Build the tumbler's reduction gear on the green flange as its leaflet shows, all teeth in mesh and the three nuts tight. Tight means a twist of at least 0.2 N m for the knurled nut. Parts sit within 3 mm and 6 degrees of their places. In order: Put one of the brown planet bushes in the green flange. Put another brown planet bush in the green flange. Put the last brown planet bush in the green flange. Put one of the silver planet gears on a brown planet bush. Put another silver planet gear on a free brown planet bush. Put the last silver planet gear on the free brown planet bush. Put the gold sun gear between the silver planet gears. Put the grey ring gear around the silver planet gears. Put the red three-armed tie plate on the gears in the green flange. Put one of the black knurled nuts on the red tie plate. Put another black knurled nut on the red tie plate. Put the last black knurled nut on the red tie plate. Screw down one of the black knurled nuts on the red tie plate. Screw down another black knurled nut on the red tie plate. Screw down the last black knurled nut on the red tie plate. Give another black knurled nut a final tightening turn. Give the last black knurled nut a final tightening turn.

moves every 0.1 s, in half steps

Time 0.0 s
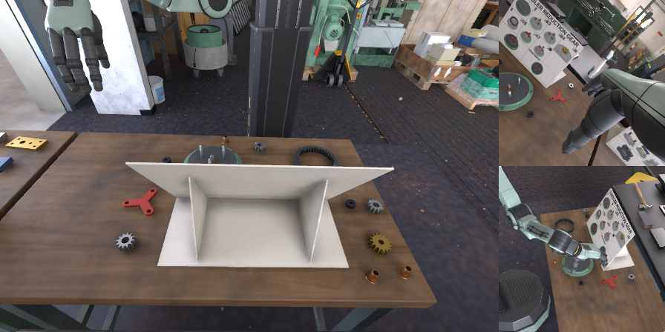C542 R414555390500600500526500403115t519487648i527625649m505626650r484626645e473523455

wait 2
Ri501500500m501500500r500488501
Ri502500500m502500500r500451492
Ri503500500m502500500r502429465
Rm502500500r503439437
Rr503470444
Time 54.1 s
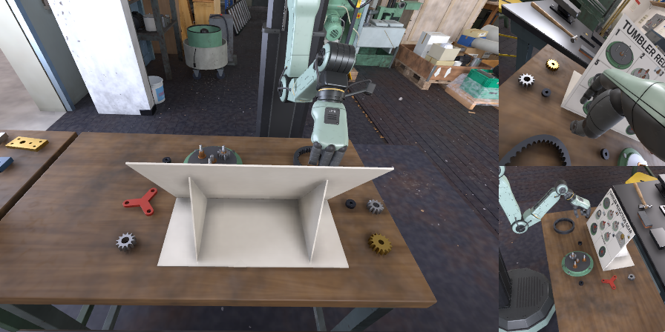C542 R556602365500600500486500401028t519524649i519589650m508552589r486549580e545594465

R595500460498504499500
R594500462499506497500
R592504463499506497500
R587510463500504500500
R573522471500504500500
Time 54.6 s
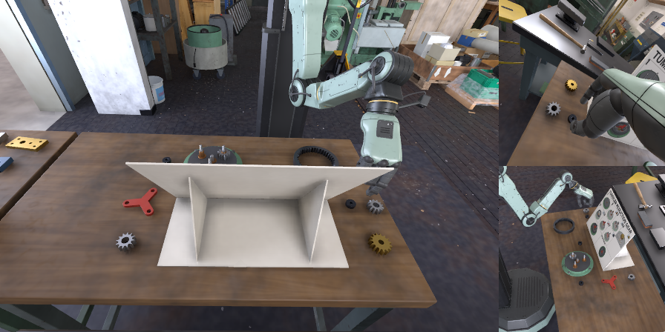C542 R582603355499600500481500402028t519524649i519589650m508552589r486549580e555590453

R555532478498504499500
R531536487
R513532495499502497500
R503520499
hold
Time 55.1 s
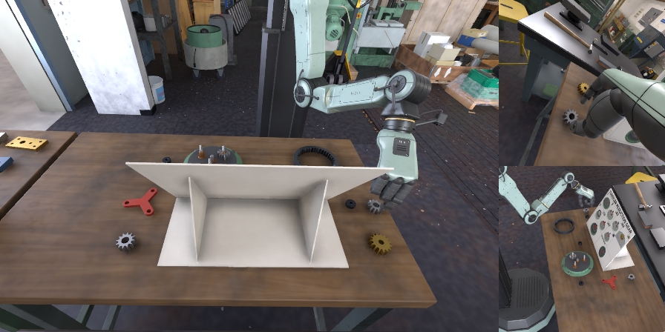C542 R590611351500600500478500402028t519524649i519589650m508552589r486549580e557590451

hold
hold
R498512504
R496526505
R497534503500502500500
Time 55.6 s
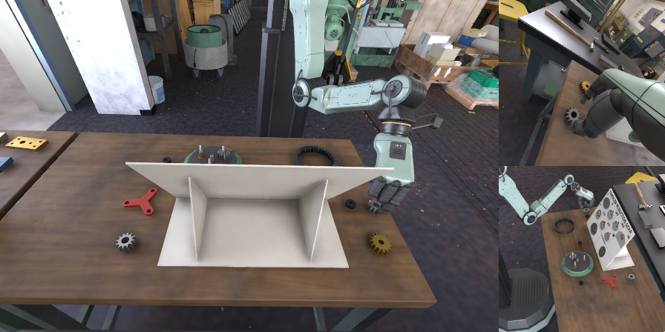C542 R590615352500600500478500402028t519524649i519589650m508552589r486549580e557590453

R499534502
R500528500
R500520500
R500510500
hold
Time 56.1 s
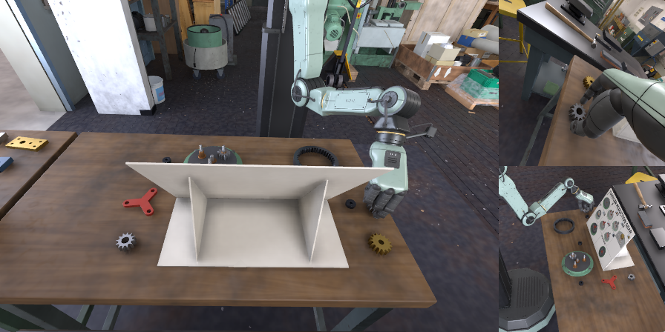C542 R590621352500600500477500403028t519524649i519589650m508552589r486549580e556591455

hold
R500502500t500502500i500496500
R502504501t500505500i501493500
Rt500505500
Rt500505500i501493500
Rt500504500i500498500
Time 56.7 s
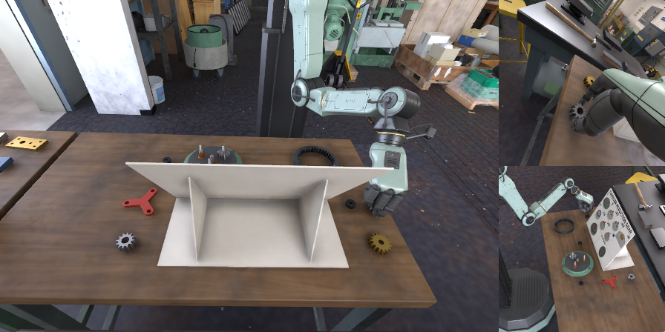C542 R590621352500600500477500403020t519528649i520583651m508552589r486549580e556591455

Rt500502499i500495499
Rt501508498i501490497m500500498r500500498
Rt501513497i502484496m500500496r500500496
Rt501516497i502484496
Rm500500496r500500496
Rt501516496m500500496r500500497
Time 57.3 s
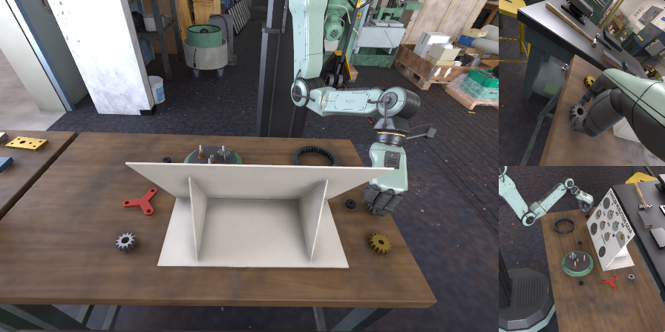C542 R590621352500600500477500403018t519529649i520580650m508552585r486549576e556591455

Rm500500496r500500497
Rm500500496r500501497
hold
R500496500m500500496r500501497
R500478500
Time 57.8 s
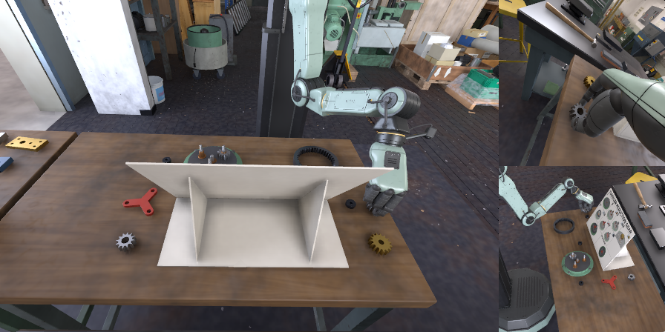C542 R590621352500600500477500403018t519529648i520581650m508553580r486550571e556591455

R496460500m500501497r500501497
R472452510500502500500
R448452521500504500500
R425460529500506500500m500501499r500501499
R412468534502506501500
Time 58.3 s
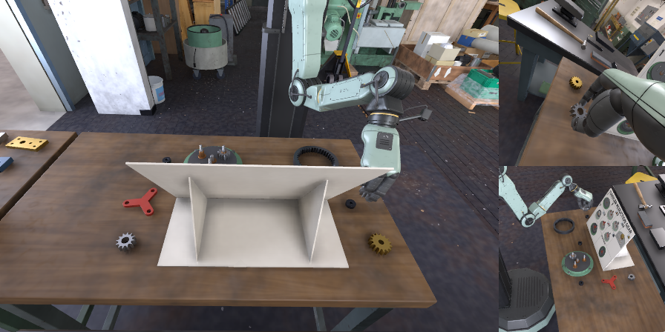C542 R580610356500600499475499403019t519529648i520581650m508554576r486551568e553592457

R407474534502506501500
R407476534500508500500
R406478536499508502500
R406478536501506503500
R406480536502506501500
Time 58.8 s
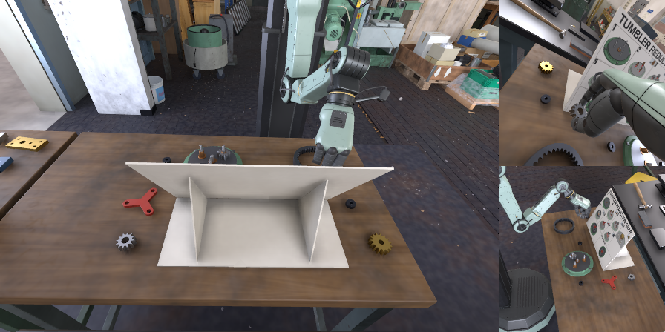C542 R554603366500600499469499405019t519529648i520581650m508554576r486552568e545594466

R404486535502508501500
R402492530501508503500
R402496526501506503500
R402498521502506501500
R400500516500508500500
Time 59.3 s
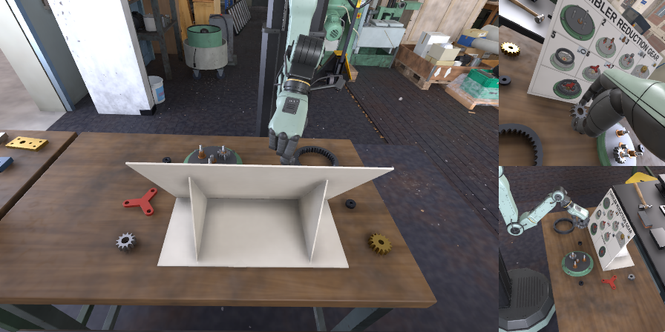C542 R527600374501600500463500407019t519529648i520581650m508554576r486552568e541595472

R399500511499508502500
R399500511501508503500
R398500511501508503500
R399500511499506502500
R402500510499506502500
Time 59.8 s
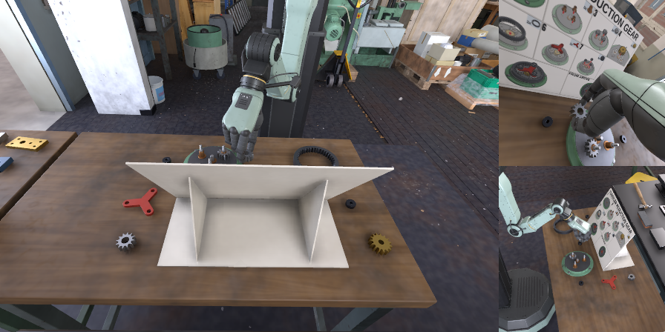C542 R499601377501600499457500410019t519529648i520581650m508554576r486552568e537594469

R407500510501508503500
R418500508501506503500
R431504508499504502500
R447506506499504502500
R465510505
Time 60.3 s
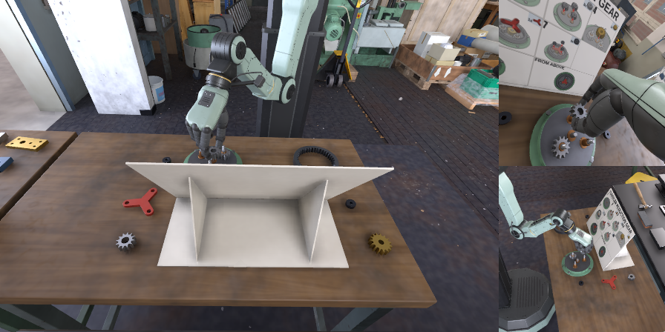C542 R477602380501600499452500412019t519529648i520581650m508554576r486552568e530593465

R484506502
R496502500
hold
R500498500500502500500
R500498500
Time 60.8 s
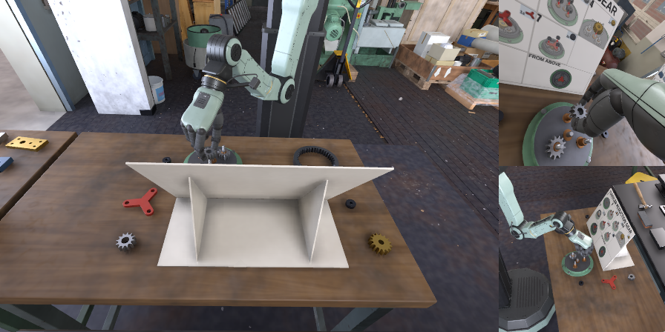C542 R475603380500600500452500412019t519529648i520581650m508554576r486552568e530593465

hold
hold
R503504499500502500500
R503510499500504500500
R501518498
R500524500
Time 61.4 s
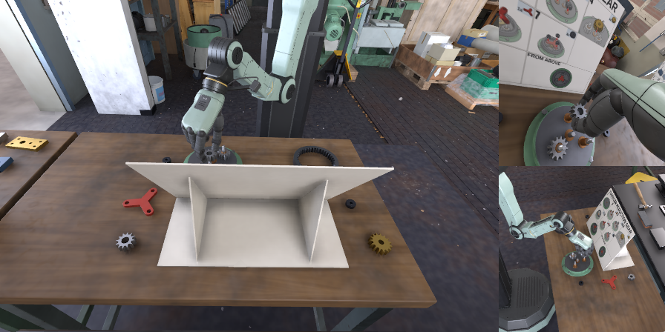C542 R475605379500600500450500413019t519529648i520581650m508554576r486552568e531593466

R500524500
R502520501
R500516500
R500514500
R500516500
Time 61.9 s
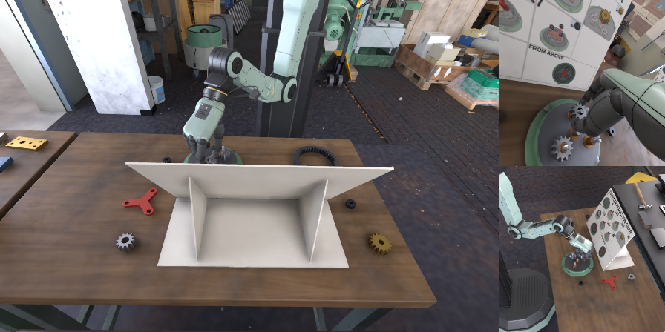C542 R475611379500600500450500413019t519529648i520581650m508554576r486552568e533594468

R500518500
R500518500
R500516500
R502510501
hold
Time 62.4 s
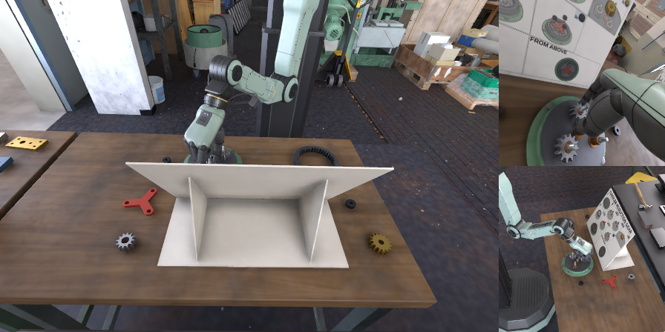C542 R475615379500600500450500413019t519529648i520581650m508554576r486552568e534594470

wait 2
R500502500t501508499i501493499
Rt500501500i500499500
Rt500499500i500501500
R500496500
R500478500t500499500i500501500
R496456498t500499500
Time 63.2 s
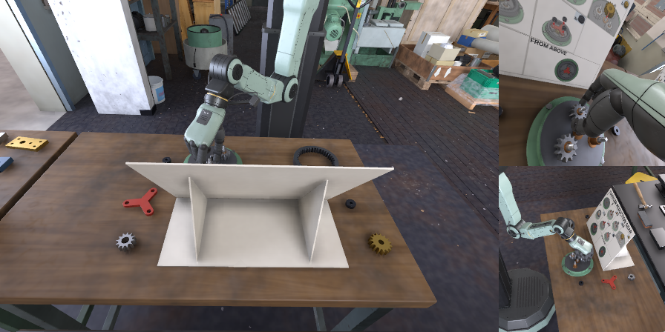C542 R475613379500600499450500413022t519528648i520583650m508554576r486552568e534594469

R482442490500498500500t500495500i499505500m500499502r500499502
R464442478500494500500t500496500i499506500m500499506r500498506
R439462461502490501500m500500507r500499506
R419486446503488499500i500502500m500500507r500499507
R410498442501486498500m500500507r500499506
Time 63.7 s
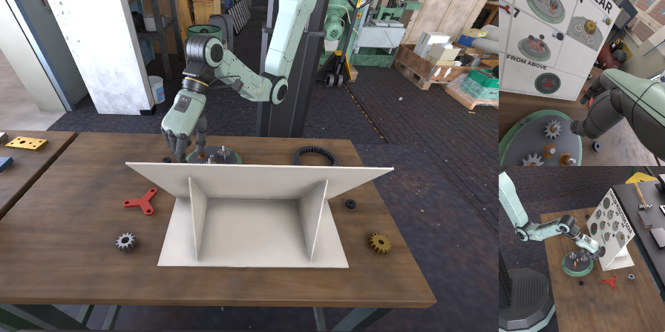C542 R463602371500600500456500410028t519524648i519589650m508554583r486550574e520589455

R409502439500486500500m500498505r500499505
R417510434499488502500m500499504r500499503
R429516426497488503500
R449518415497486503500m500500502
R466520407497486501500
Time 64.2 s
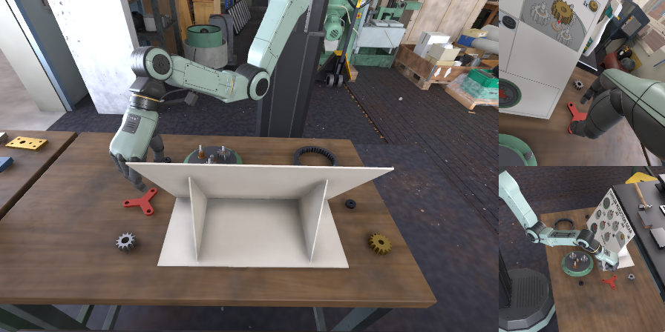C542 R442605352501600501469501405028t519523648i519589650m508552589r486548579e502577439

R477520407499488502500
R480518413498490504500
R484514419497490503500
R488514427497492501500
R488512436497492501500
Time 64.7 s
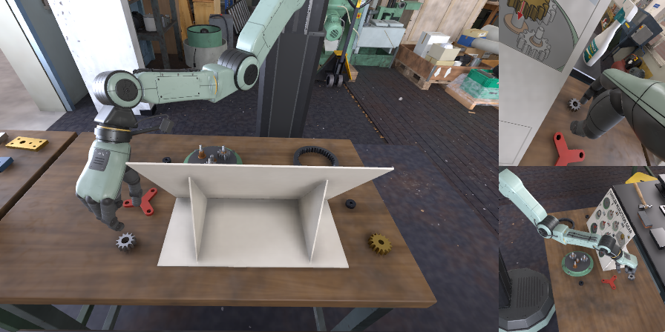C542 R436610329501600501479502402028t519523648i519589650m508552590r486548579e493561423

R491510450497494501500
R495508465497496503500
hold
R502502496
hold
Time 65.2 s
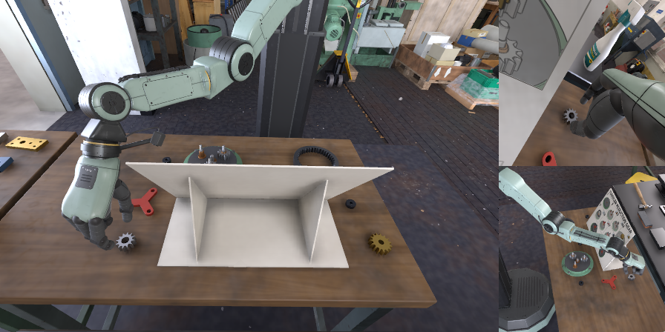C542 R434611321500600500482500402028t519523648i519589650m508552590r486548579e490553417

hold
hold
R500514500
R500528500501500498500
R500534500
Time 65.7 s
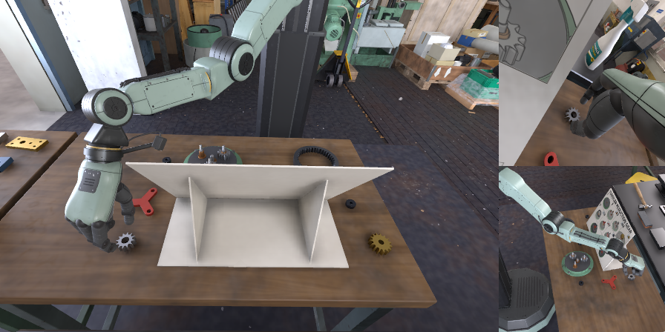C542 R434614321500600501482501402028t519523648i519589650m508552590r486548579e490553417

R500532500
R500526500
R500518500
R500510500
hold
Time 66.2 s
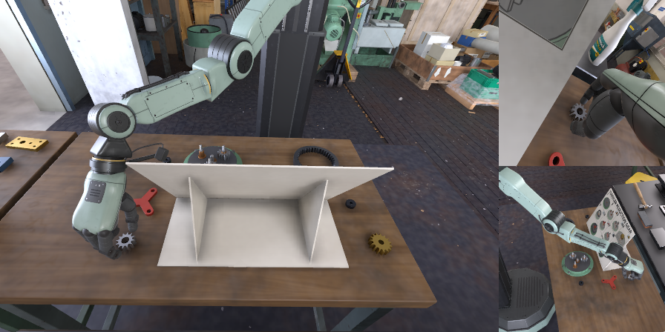C542 R434621321500600501482501402028t519523648i519589650m508552590r486548579e489552416

hold
hold
R500502500t500502500i500497499
R500504500t501505500i501493500
Ri500494500
Rt500504500
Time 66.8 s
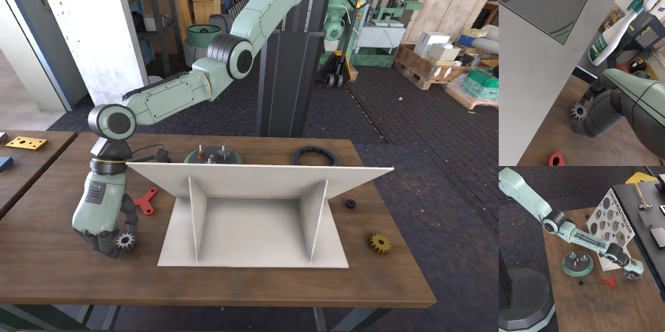C542 R434621321500600500482501402022t520527649i520584650m508552590r486548579e489551416

Rt500504500i500495500
Rt500501500i500497499
Rt500504499i501493498m500501498r500500499
Rt500506499i501492498m500499496r500500496
Rm500500496
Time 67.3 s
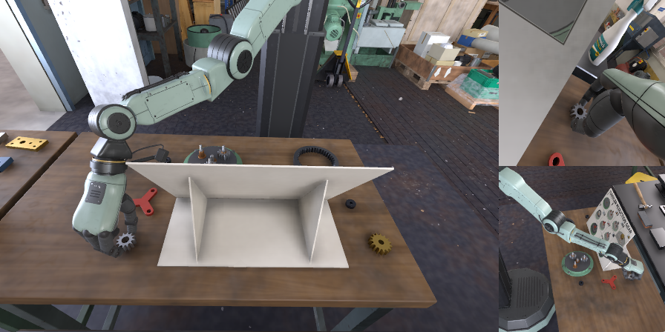C542 R434621321500600500482501402020t519528649i520581650m508552587r486548577e489551416

Rt501507499m500500496r500500496
Rm500500496r500500497
Rm500500496r500500497
Rm500500496r500501497
hold
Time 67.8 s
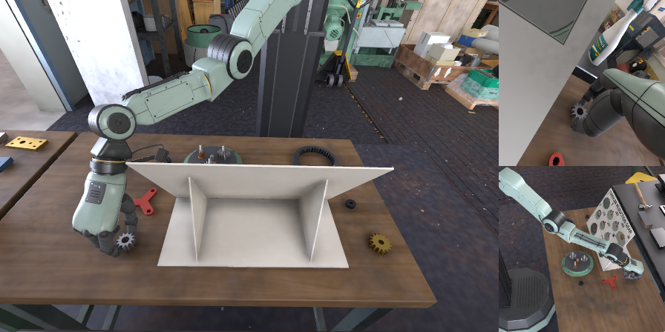C542 R434621321500600501482501402020t520528649i520581650m508552581r486549572e489551416

Rm500500497r500501497
hold
Rm500501497r500501498
hold
hold
R500480500
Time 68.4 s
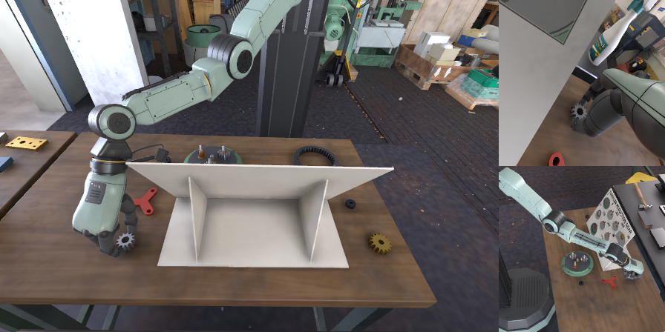C542 R434621321500600501482501402020t520528649i520581650m508553577r486550569e489551416

R500460504
R504454521t500508499i501493499r500501499
R509460539500498500500
R514468554500496500500t500509498i501491498m500501499
R515476567501494498500t501510498i502489498
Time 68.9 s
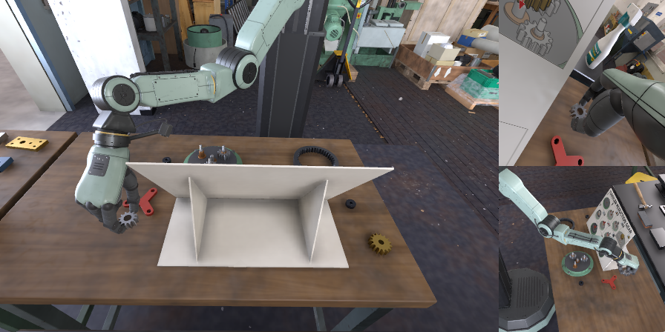C542 R436610330499600500484500401020t519529649i520581650m508554576r486551568e493561424

R518482575501494498500t501512497i502488497r500500499
R518482584501494498500t501513497i502487497
R522482592503494499500t502515496i502485496
R525482595503494499500
R528482592502492496500
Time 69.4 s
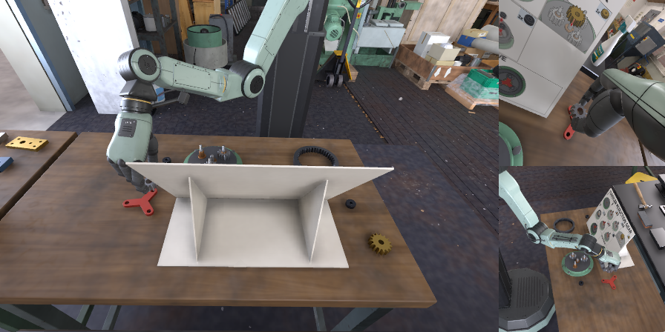C542 R442605354499600499489499401019t520529648i520581650m508554576r486551567e499576439

R535482591502492496500t501514497
R541482587503492497500
R548486586503492499500
R552490583503494499500
R553494579503494497500
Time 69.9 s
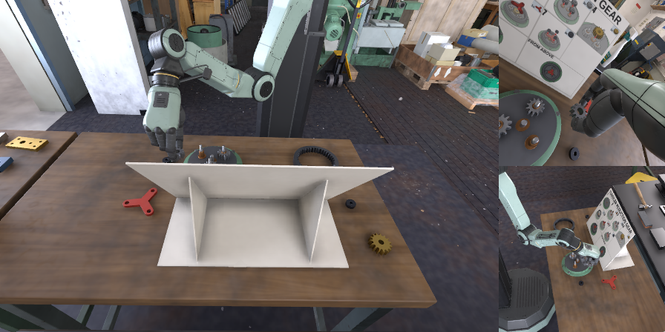C542 R455601378499600499496499400019t520529648i520581650m508554576r486551567e509586454

R551498574502494496500
R546502565501494498500
R537504555503494499500
R528510542
R519514528503498497500
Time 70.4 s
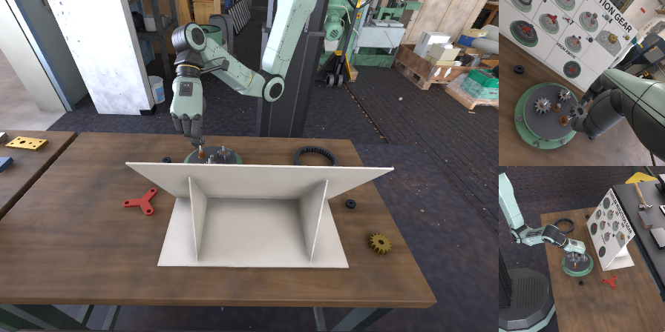C542 R466602393499600500500500400019t520529648i520581650m508554576r486551567e519591465

R510510513
R501502503501498498500
hold
hold
R500504500500498500500
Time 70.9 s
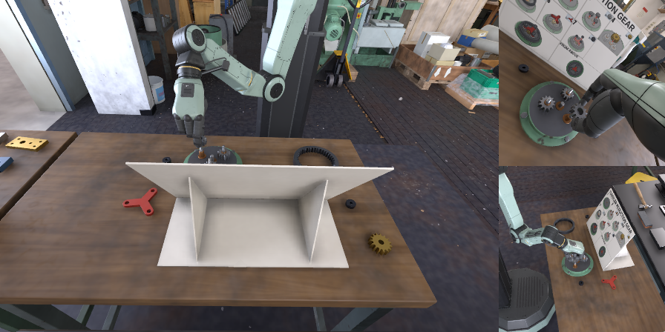C542 R466603394500600500501500400019t520529648i520581650m508554576r486551567e520591466

R503510499
R503518499
R500524500
R499524502
R500522500
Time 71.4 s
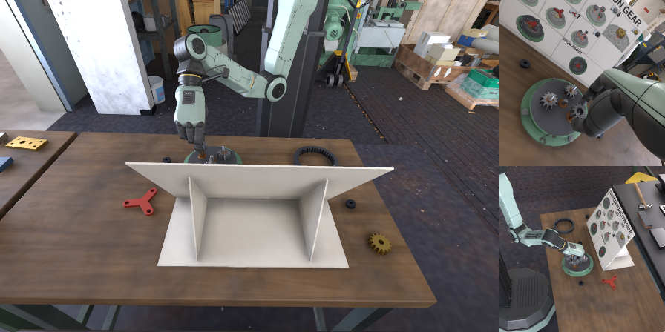C542 R466608394501600500502500400019t520529648i520581650m508554576r486551567e522592467

R500516500
R500512500
R500516500
R502520501
R502520501
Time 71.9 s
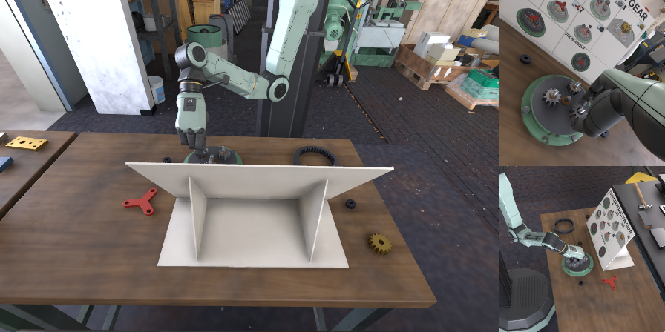C542 R466613394500600500502500400019t520529648i520581650m508554576r486551567e524592468

R500516500
R500508500
R500502500
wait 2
R500502500t501507499i501493499
Rt501500500i500499500
Rt500499500i500501500
R500496500
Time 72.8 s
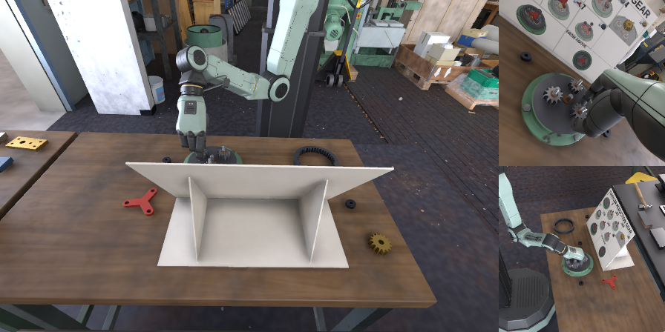C542 R466615394500600500502500400021t520528648i520582650m508554576r486551567e525593469

R500478500t500499500i500501500
R503458499
R517444496t500495500i500506500m500499502r500499502
R535442493t500492500i500509500m500499506r500498506
R565462486500502500500t499491500i499510500m500498509r500499506
